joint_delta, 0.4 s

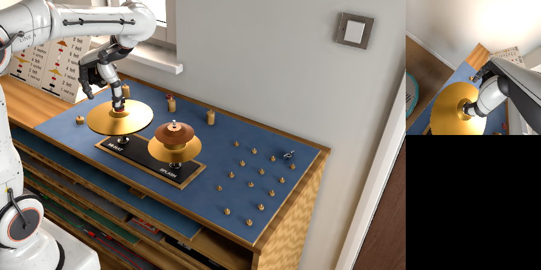R joints -2 0 105 11 94 -130, 481 151 181, 1 2 -100, -6 100 2, 52, tips 19 14 177, 21 113 178, 9 62 105, -14 57 93, -31 56 84. Torso joints 365. Base. Camera -180 -644 752, 68 45 -58, 56 -83 2

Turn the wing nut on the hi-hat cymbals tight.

R471563430482537467493t504506500m500500500r500500500l501500500 B500500500
